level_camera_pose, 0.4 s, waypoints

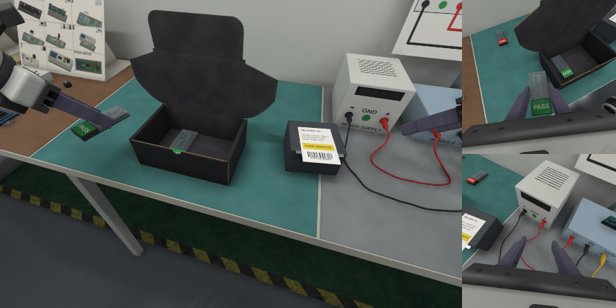R 419 300 374, -8 79 61, 99 0 12, 68. L -289 289 397, 36 81 46, 80 -2 -60, 47. Base. Head 6 46. Camera 411, 0 71 70, 100 0 0
R605575344492579561599500512068 L428572349536581546580498440047 B500500500 E500500

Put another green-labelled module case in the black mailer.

L468566347527581551592494461034
